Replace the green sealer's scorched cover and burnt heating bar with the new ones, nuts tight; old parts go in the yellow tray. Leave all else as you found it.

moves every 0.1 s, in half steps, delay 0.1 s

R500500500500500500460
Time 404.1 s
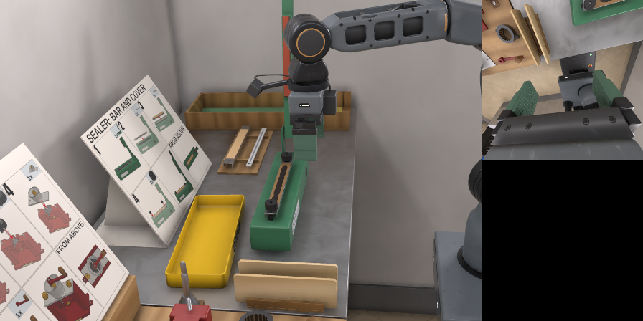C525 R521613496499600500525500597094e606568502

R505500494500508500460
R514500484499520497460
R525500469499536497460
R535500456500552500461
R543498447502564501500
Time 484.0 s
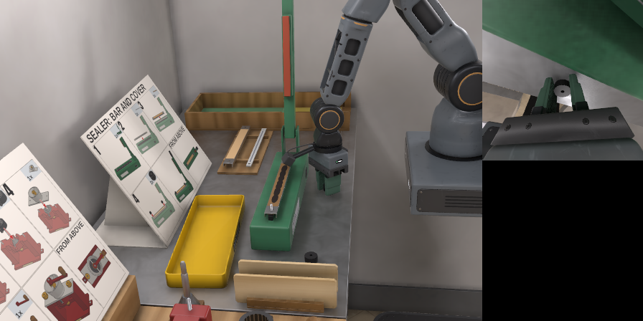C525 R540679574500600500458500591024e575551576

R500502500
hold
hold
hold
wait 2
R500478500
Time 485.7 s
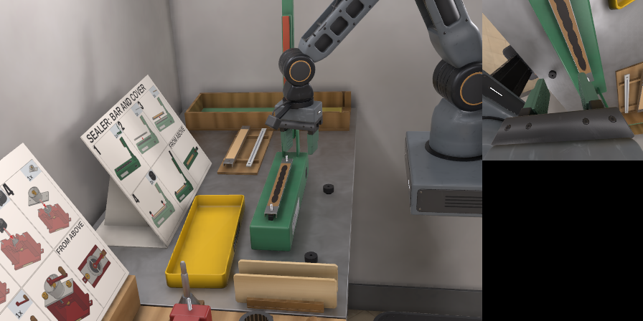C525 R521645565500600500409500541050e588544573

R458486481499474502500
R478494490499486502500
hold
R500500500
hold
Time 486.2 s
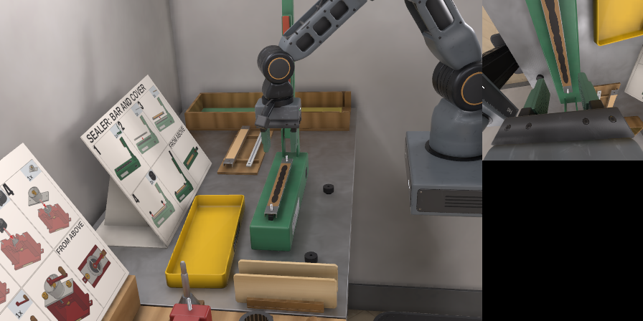C525 R511642561500600500402500521050e582547572

hold
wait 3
R502520510500500500490
R504544521
R506566527
R505576524
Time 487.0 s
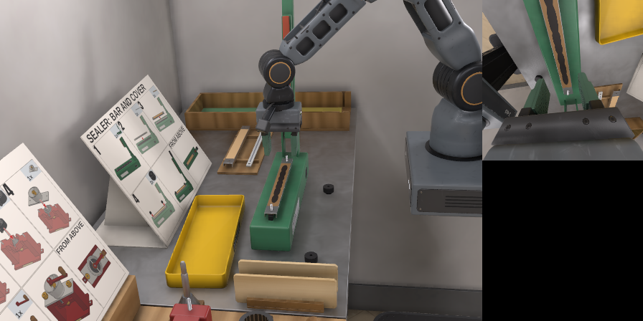C525 R512646563500600500402500521047e580548572

R504568515
R502550505
R502526501
hold
hold
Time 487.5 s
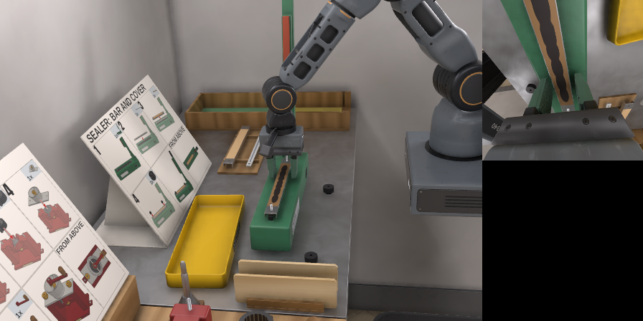C525 R513661566500600500402500521040e573553573

R500498500500500500460
hold
hold
R500500500
hold
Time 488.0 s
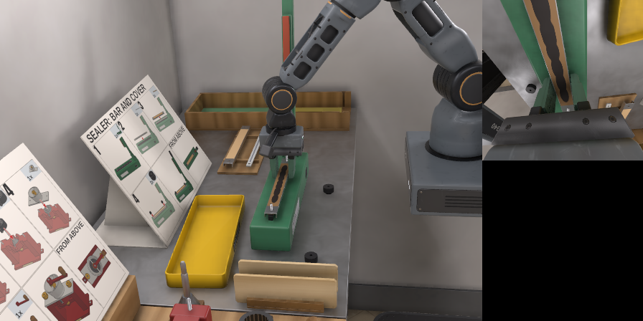C525 R513661566500600500402500521026e573553573

hold
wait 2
R500492500
R500482500
R500476500
R500476500
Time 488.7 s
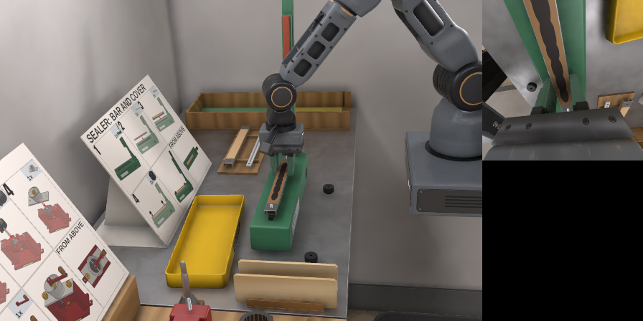C525 R513658566500600500402500521025e575552573

R500476500
R496476498
R484476491
R464478482
R438480468500498500500
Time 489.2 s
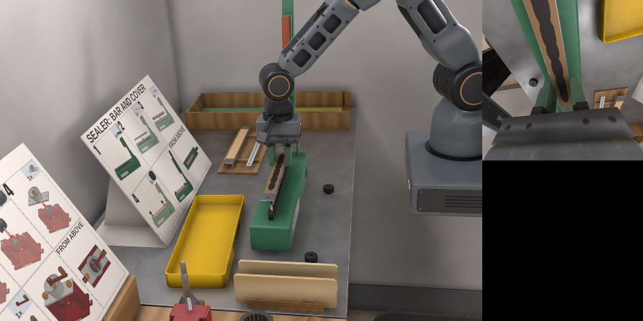C525 R509652564500600500402500521025e576551572

R415484455500496500500
R398490444500494500500
R393496441497494501500
R392502443497494501500
R396510445499494502500
